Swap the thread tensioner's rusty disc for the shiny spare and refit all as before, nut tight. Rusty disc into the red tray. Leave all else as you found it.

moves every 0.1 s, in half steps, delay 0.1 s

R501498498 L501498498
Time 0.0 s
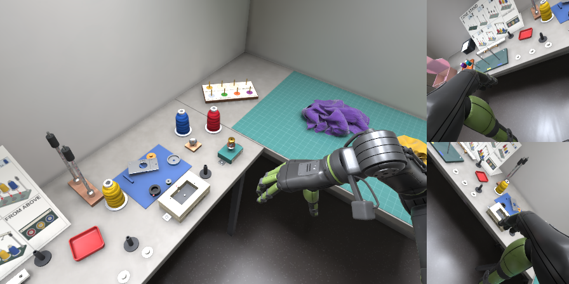C546 R548628325499600500405499531096t515488623i521606624m504606625r487607622l472604602e629627329 L507625245500600500595500469096t515512623i521394624m504394625r487393622l472396602e491573169

B501498499
B505493495
B511486489
B517479484
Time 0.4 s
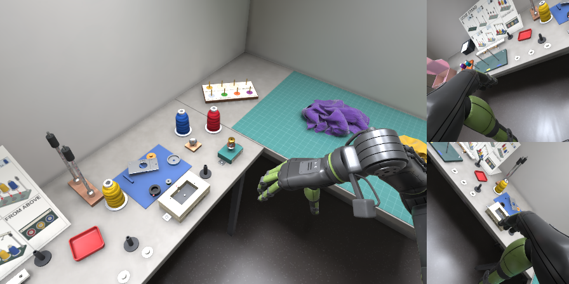C546 R550627328499600500405499533096t515488623i521606624m504606625r487607622l472604602e630628331 L507625248500600501595500468096t515512623i521394624m504394625r487393622l472396602e490573174

B522472479
B526465475
R498500501 B530460470
B534455467
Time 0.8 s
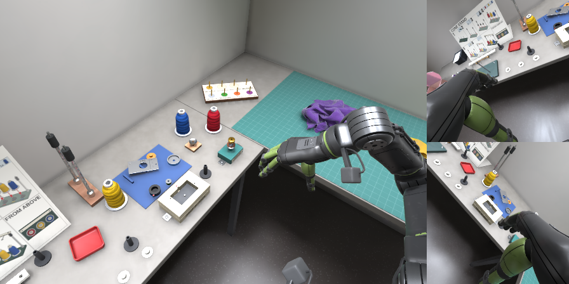C546 R553628348499600500408499539096t515488623i521606624m504606625r487607622l472604602e634628345 L504625271500600500592500461096t515512623i521394624m504394625r487393622l472396602e482573198

B537451464
B539447461
B540445459
B541443458
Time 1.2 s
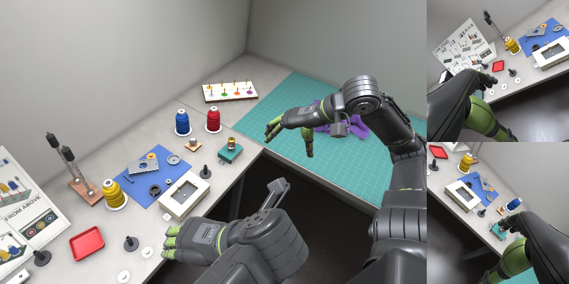C546 R560628373499600500412499548096t515488623i521606624m504606625r487607622l472604602e639628360 L504625302500600500588500452096t515512623i521394624m504394625r487393622l472396602e476573226

B542443458
B542443458
B541444459
B540446461
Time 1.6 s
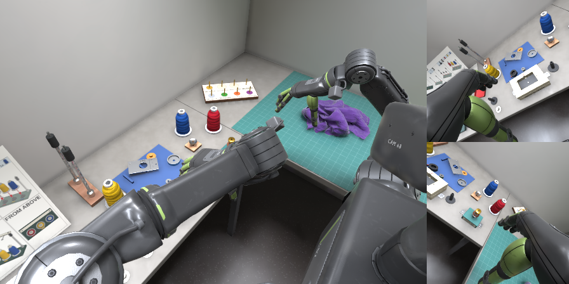C546 R572628405499600500419499559096t515488623i521606624m504606625r487607622l472604602e649628381 L508625341500600500581500441096t515512623i521394624m504394625r487393622l472396602e471573269

B538450463
B534454466
B530459469
B527464473
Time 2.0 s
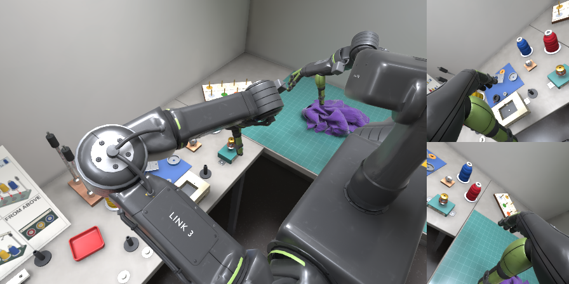C546 R586628431499600500426499567096t515488623i521606624m504606625r487607622l472604602e660627399 L516625374500600500574500433096t515512623i521394624m504394625r487393622l472396602e470573307

B523470477
B518476483
B513483488
B508491493
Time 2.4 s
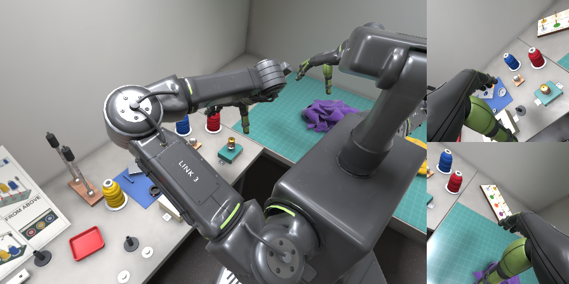C546 R596628445499600500430499572096t515488623i521606624m504606625r487607622l472604602e669627410 L522625393500600500570500429096t515512623i521394624m504394625r487393622l472396602e472573331

hold
hold
hold
hold
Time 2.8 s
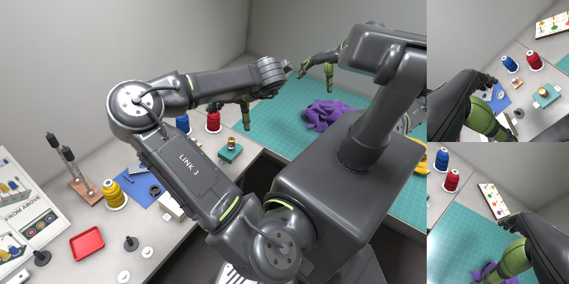C546 R597627445499600500431499572096t515488623i521606624m504606625r487607622l472604602e670627412 L522625394500600500569500428096t515512623i521394624m504394625r487393622l472396602e473573335

hold
hold
hold
hold
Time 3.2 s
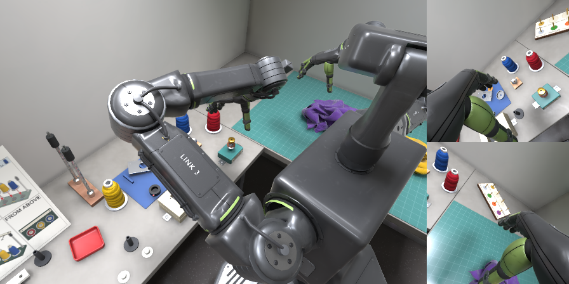C546 R597628446499600500431499572096t515488623i521606624m504606625r487607622l472604602e670627411 L523625395500600500569500428096t515512623i521394624m504394625r487393622l472396602e473573335

hold
Li499500500m500504500
Li498500500m500524497r500516501l500505502
Li496500500m501550480r500543492l502529507
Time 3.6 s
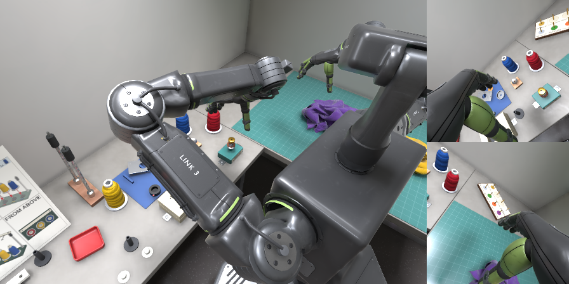C546 R597628446499600500431499572096t515488623i521606624m504606625r487607622l472604602e670627411 L522625395500600500569500428096t515512623i521394624m504397625r487394622l472396602e473573335

Li495500500m502555456r502562465l506558491
Lm502534457r503548448l507558463
Lm501512474l505532455
Lm500503492l501507470
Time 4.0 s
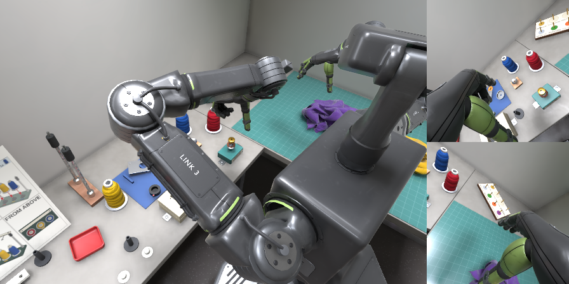C546 R597628446499600500431499572096t515488623i521606624m504606625r487607622l472604602e670627411 L522625395500600500569500428072t515512623i515396624m506455580r490460574l479462573e473573335

Lm500501495r500500495l500500490
Lr500499495l501500495
Lr500499496l500500496
Ri501500500m501500500r500484501l500495502 Lr500500498l500499497
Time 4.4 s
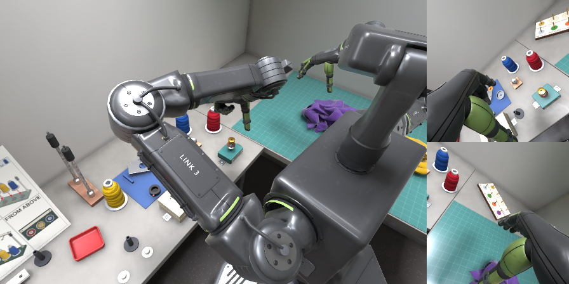C546 R597628446499600500431499572096t515488623i521606624m504606625r487607622l472604602e670627411 L522625395500600500569500428071t515512623i515396624m506456575r490460567l479461561e473573335

Ri502500500r500456492l502471507
Ri502500500m502500500r502438465l506442491
Rr503453448l507442463
Rr502479458l505468455
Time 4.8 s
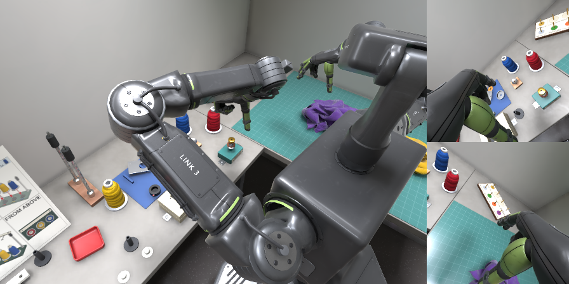C546 R597628446499600500431499572096t515488623i523605624m506606625r489543589l478546594e670627411 L522625395500600500569500428071t515512623i515396624m506456575r490460567l479461560e473573335

Rl501493470
Rl500500490
Rr500500498l501500498
Rr500500498l501500498
R496500499r500500498
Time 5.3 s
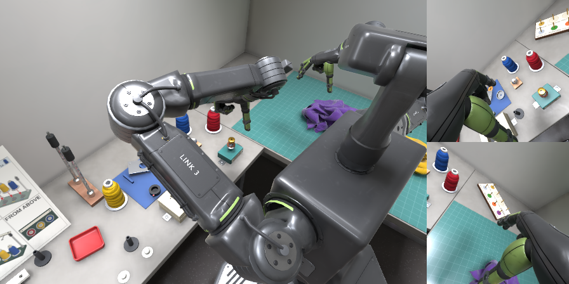C546 R597628446499600500431499572096t515488623i523606624m506606625r490540569l479539563e670627411 L522625395500600500569500428071t515512623i515396624m506456575r490460567l479461560e473573335

R492502500r500500498l500500498
R488504499498500501500l500500498e494506507
R484504498l500500498e491508510
R480506499497500503500r500501499e489506509
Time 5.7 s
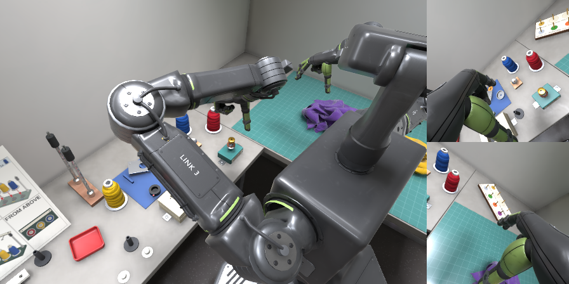C546 R595629446498600499431500572096t515488623i523606624m506606625r490540567l479539561e669628413 L523625395500600500569500428071t515512623i515396624m506456575r490460567l479461560e473573335

R475506499e488508513
R473508499498502501500e488506515
R471510498498502501500e488504515
R468510497497500503500e483504516
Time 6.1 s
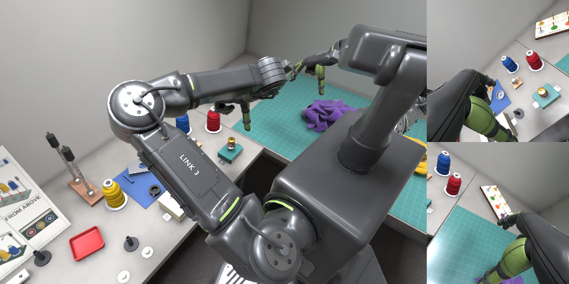C546 R589631446497600497432500573096t515488623i523606624m506606625r490540566l479539560e666628416 L522625395500600500569500428071t515512623i515396624m506456575r490460567l479461560e473573335

R465510499497500503500e483506518
R463510498e482502520
R464512496499502502500e483500518
R462510494498502501500e482498520
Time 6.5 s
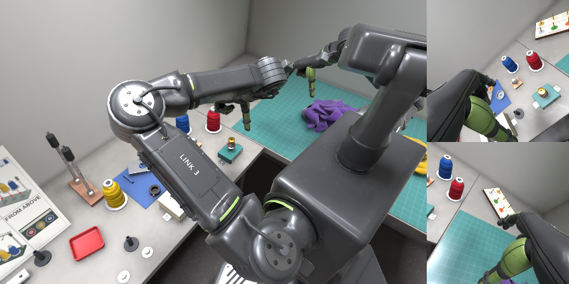C546 R581634446496600495432501573096t515488623i523606624m506606625r490540566l479539560e662628420 L522625395500600500569500428071t515512623i515396624m506456575r490460567l479461560e473573335

R464510496e478496521
R466510497500502500500e480496519
R466512495501504498500e480494521
R468510495501504498500e482492520
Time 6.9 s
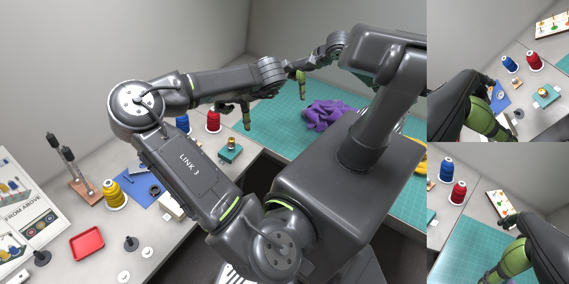C546 R574637446496600494433502574096t515488623i523606624m506606625r490540566l479539560e658626425 L522625395500600500569500428071t515512623i515396624m506456575r490460567l479461560e473573335

R470510496502504499500e485492517
R474510497502504499500e486490515
R476512496502504499500e491488512
R480510497502506499500e493488511
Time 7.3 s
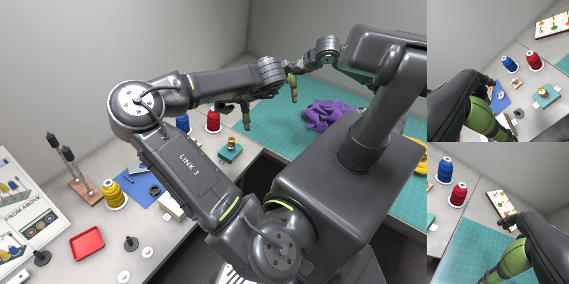C546 R569640446497600496436502577096t515488623i523606624m506606625r490540566l479539560e655623428 L522625395500600500569500428071t515512623i515396624m506456575r490460567l479461560e473573335

R484510498502506499500e494488509
R486510498502506499500e496486507
R488508499502506499500e494482507
R492506500502506499500e499478504
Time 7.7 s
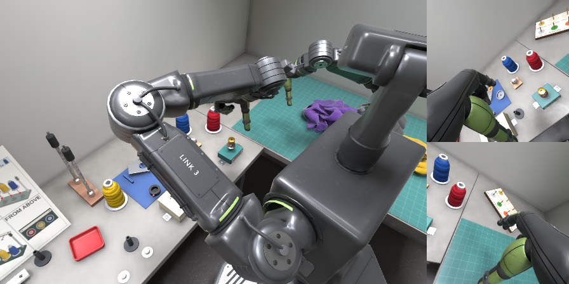C546 R566642446498600497439501579096t515488623i523606624m506606625r490540566l479539560e653620430 L522625395500600500569500428071t515512623i515396624m506456575r490460567l479461560e473573335

R496508501502506499500e504482501
R496508501502506499500e501488502
R496506501502504499500e501490502
R498504499502504499500e502488501
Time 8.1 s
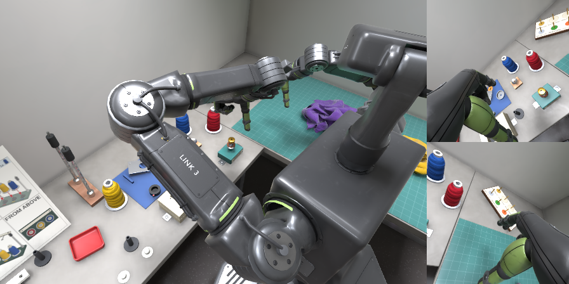C546 R565644447500600499443500582096t515488623i523606624m506606625r490540566l479539560e653618431 L522625395500600500569500428071t515512623i515396624m506456575r490460567l479461560e473573335

R500502500e502488499
R500502500500504500500e502494499
Re502494499
hold
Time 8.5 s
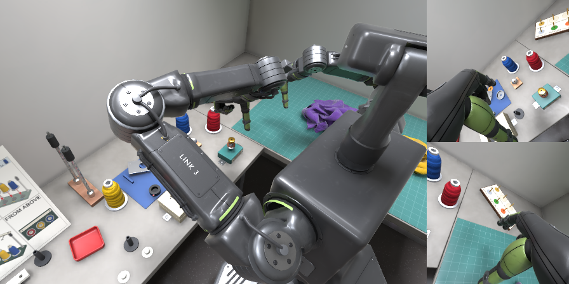C546 R565645447500600499445501583096t515488623i523606624m506606625r490540566l479539560e653616431 L522625395500600500569500428071t515512623i515396624m506456575r490460567l479461560e473573336

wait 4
R499496496
hold
R499496496
hold
hold
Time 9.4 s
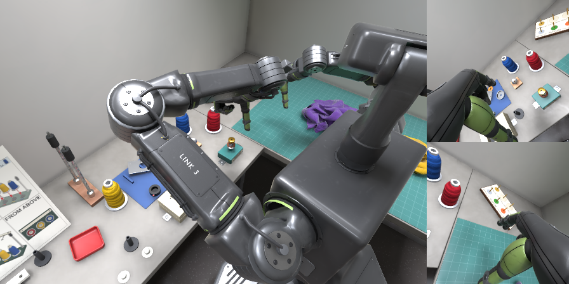C546 R565645447500600499445500583096t515488623i523606624m506606625r490540566l479539560e653616431 L522625395500600500569500428071t515512623i515396624m506456575r490460567l479461560e473573336

R492498492502508499500t500502501i500497501m500498500 L486504490500502500500t500498501i500502501
R483500485502516499500t500512501i500485501m500488500 L468512479500506500500t500488501i500512501
R473502478500522500500t500511501 L445520466500508500500
R466504474500528500500t500513501i501489500m500488500 L431524458500510500500t500487501i500512496
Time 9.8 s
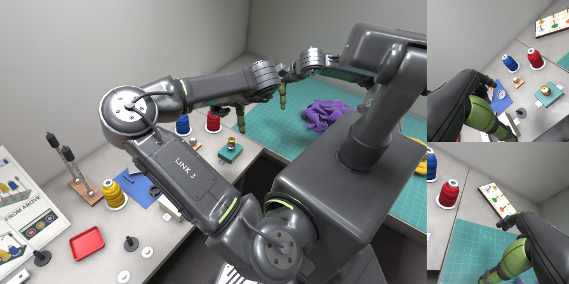C546 R562646445500600500453500588082t515497624i523592626m506597625r490540566l479539560e645621435 L516628391500600500567500426057t515504625i515407626m506456575r490460567l479461560e467576330

R461506469500534500500t500512500i501490500m500488500e407526537 L427526457500512500500i500510488
R459504466502538501500t500512500i500489500m500488500e405502536 L427526457500512500500t500497498i501512483
R461502467502536499500t500511500i500489500m500488500e414468535 L432526459500510500500t500494493i501510487
R465504470501534498500t500511500i500488500m500488500e426434527 L438524460500510500500t500490485i500503493
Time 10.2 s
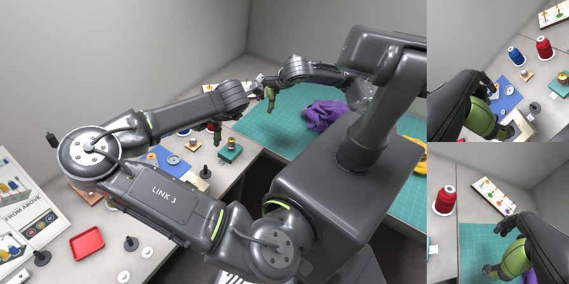C546 R553647438500600500477500597055t515511625i524580626m506582625r490540566l479539560e625622443 L500634383500600500560500420041t516495623i516422609m506456575r490460567l479461560e456584312

R465506470500534500500t500510500i500493500m500488500e426414519 L436524460500510500500t500489483i500503498
R461506467500536500500t500509500i500494500m500495500 L431524458499510502500t500491488
R459508466500540500500t500502500i500497500m500496500e409420506 L427528457499512502500t500500503i501506499m500500499r500499499l500500499
R459508466501540498500t500503500e407424497 L427530457500512500500t500500501i500501500l500501500
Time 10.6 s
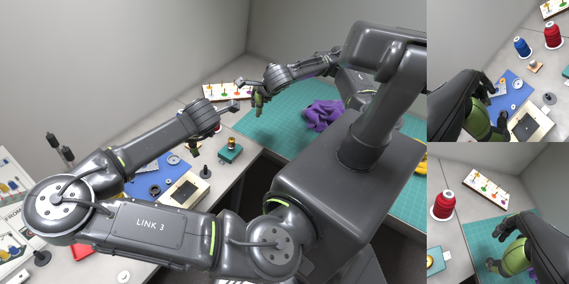C546 R545649431500600500504500600036t515521625i524571626m506573625r490540566l479539560e608605446 L486639375500600500553500416027t516483609i516426607m506456575r490460566l479461560e450592292

R461506469502540499500t500505499i500496499m500495499r500500499l500500499e408440489 L427526455500512500500t500497498i500502500
R459510466500542500500t500501500i500499500m500499500r500499500e409456483 L429524456500512500500t501490493i501505498m500500497r500500498l500500498
R461518469500542500500t500501500r500499500e413464478 L439522465500510500500t501487494i502510496r500500497l501500497
R464522472500540500500t500499500r500500501e422468475 L455516473500506500500t500501499i499498500m500500501r500500501l501500500
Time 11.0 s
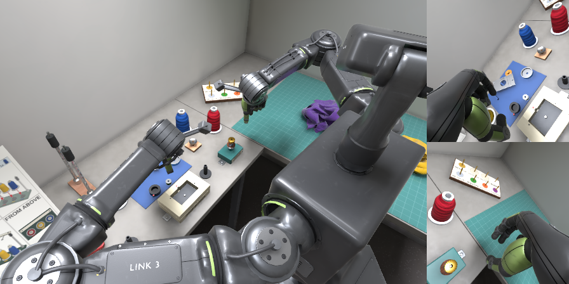C546 R536652425501600500534499594031t515523624i524570626m506570625r490540566l478539559e588594442 L470645366501600500546500411017t517476605i518432605m506456572r490460564l479461558e451600273

R469526475500534500500i500501500r500501500e431474473 L475508485t500505501i499493502l500500502
R475530477499530502500l500500501e442486476 L493502494501502502500l500500502
R478530482499526502500e452490479
R481530485500524500500e456490478
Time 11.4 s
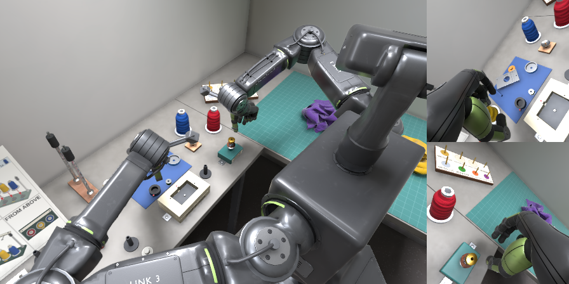C546 R529658420501600500555499583032t515523624i524570626m506570625r490540566l478539560e575590437 L467647364500600501544501410025t516480606i517425607m506456574r490460566l479461560e452601268

R487524488500520500500e464490480
R492520490500514500500l501500500e473494484
R497510495499508502500e488496492 L502496501
R501504498
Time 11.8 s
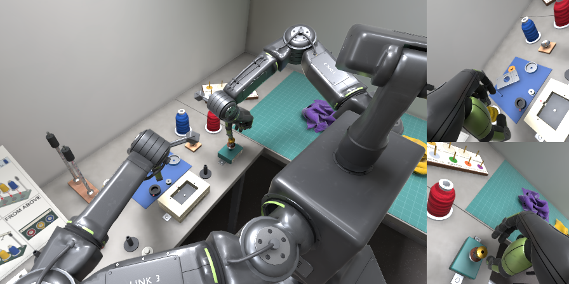C546 R527663417501600500564499577032t515523624i524570626m506570625r490540566l479539560e570588433 L467646364500600501545501410025t517480606i517425607m506456574r490460566l479461560e452601268

hold
hold
hold
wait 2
R506498502 L504496499
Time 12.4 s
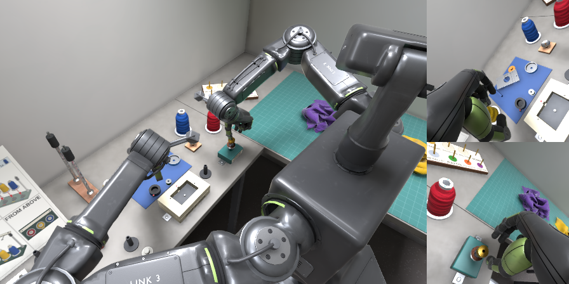C546 R527663418500600500564500577032t515523624i524570626m506570625r490541566l479539560e570588433 L467646364500600501545501410025t517480606i517425607m506456574r490460566l479461560e452601268

L506496500
hold
R502498501
hold
R500502500t500501500i500498500m500499500
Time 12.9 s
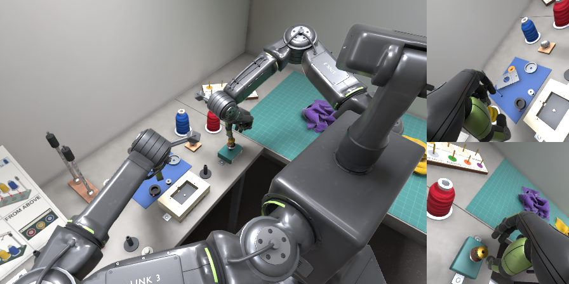C546 R527663418500600500564500577032t515523624i524570626m506570625r490541566l479539560e570588434 L467646364500600501545501410025t517480606i517425607m506456574r490460566l479461560e452601269

R494512500i500499500e486496490
R490524499e478492483
R492528500500500500500e480500488
R498528499m500501500
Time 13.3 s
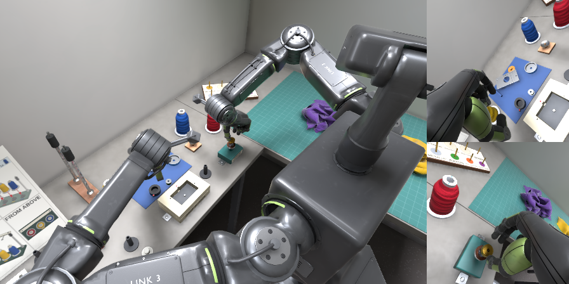C546 R525667418501600500564499577030t515524624i524569626m506569625r490541566l479539560e568588432 L467646364500600500545501410025t517480606i517425607m506456574r490460566l479461560e452601269

R502528501
R504524499
R504514499
hold
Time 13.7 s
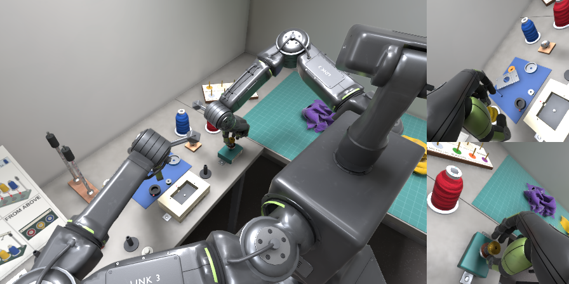C546 R525673418501600500564499577031t515524624i524569626m506570625r490541566l479539560e566591432 L467646364500600501545501410025t517480606i517425607m506456574r490460566l479461560e452601269

hold
Rt500507500i500492500m500493500
Rt500503500i500498500m500498500
Rt501511497i499494498m500494498r500500498l500500498
Rt500499500i500494500m500495500r500499500l500500499
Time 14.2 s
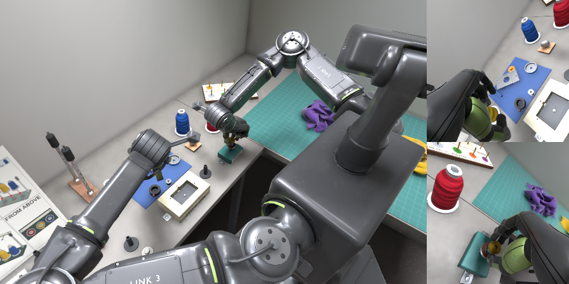C546 R525673418501600500564500577024t515527624i524565626m506567625r490541566l479539560e566591432 L467646364500600501545501410025t517480606i517425607m506456574r490460566l479461560e452601269

Ri500496500m500496500
Ri500502501m500497501r500500501l500500501
Rt500505499i499497499m500499499
Rt501516496i499492498m500495498r500501498l500501498
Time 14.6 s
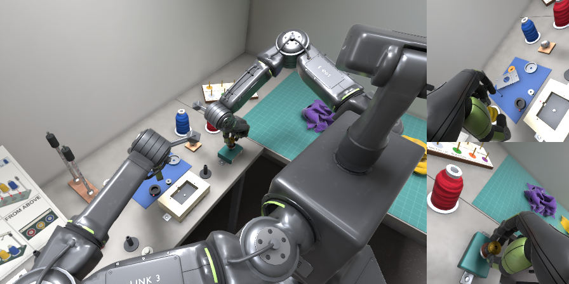C546 R525673418501600500564499577022t515526624i524563626m506562625r490540566l479539559e566591432 L467646364500600501545501410025t517480606i517425607m506456574r490460566l479461560e452601269

Rt502519494i499489496m500492496r500500497l501500497
Rr500500497l501501497
Rt502517495i498489497m500492497r500500497l501501498
Ri498489497r500500497l501500498
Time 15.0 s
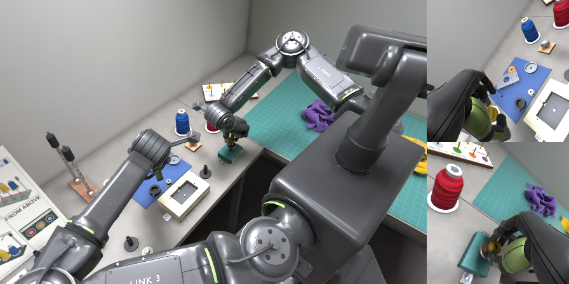C546 R525673418501600500564499577017t515529624i524562625m506561624r490540563l479540556e566591432 L467646364500600501545501410025t517480606i517425607m506456574r490460566l479461560e452601269

Rr500500497l500500498
Rt502518495r500500497l500500498
hold
Rr500501497l500501498
R502498501500496500500t503520494i497488496m499492497l500501498
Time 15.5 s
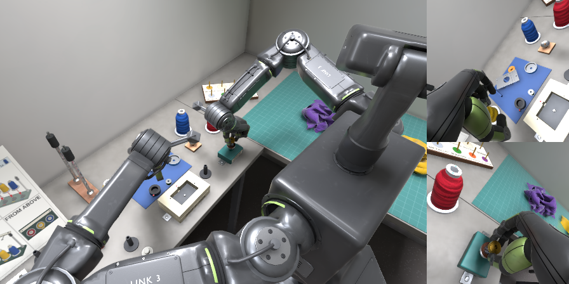C546 R525673418501600500564499577017t515529624i524562626m506560625r490540559l479540553e566591432 L467646364500600501545501410025t517480606i517425607m506456574r490460566l479461560e452601269

R502498501500476500500t503523492i497486495m499491496
R502498501500452500500t504525490i497485494m499490495r499501499l500501499
R502498501500426500500t503518494i499488496m500494497l500501499
R502498501498408501500t502517495r500501499e540474513
